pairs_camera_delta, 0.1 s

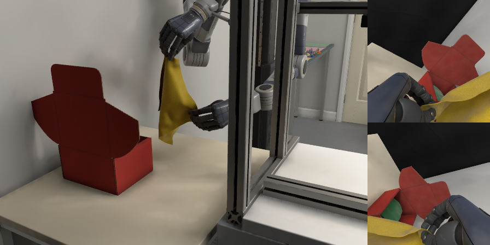R -38 -206 1129, -47 75 47, -49 21 -84, 0, tips 16 42 123, 21 56 125, 5 56 125, -13 52 122, -28 53 109. L 33 -28 1162, -90 15 42, 36 -32 88, 0, tips 15 -43 123, 21 -55 126, 4 -55 124, -13 -50 122, -28 -52 109. Base. Camera 549, -3 -94 -34

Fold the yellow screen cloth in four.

R: position x=-6 y=-1 z=+2 rotation rx=-0.1 ry=+0.1 rz=-1.4 thumb thumb_x=+0 thumb_y=+7 thumb_z=-2 index index_x=-1 index_y=-6 index_z=-2 middle middle_x=+0 middle_y=-1 middle_z=+0 ring ring_x=+0 ring_y=+1 ring_z=+0 little little_x=+0 little_y=+0 little_z=+0 | L: position x=+4 y=-5 z=-6 rotation rx=-2.2 ry=+2.2 rz=-3.5 grip=+1 thumb thumb_x=+1 thumb_y=-8 thumb_z=-3 index index_x=+0 index_y=+6 index_z=-3 middle middle_x=+0 middle_y=+1 middle_z=-1 ring ring_x=+0 ring_y=+0 ring_z=+0 little little_x=+0 little_y=+0 little_z=+0 | base forward=+0 left=+0 turn_left=+0.0
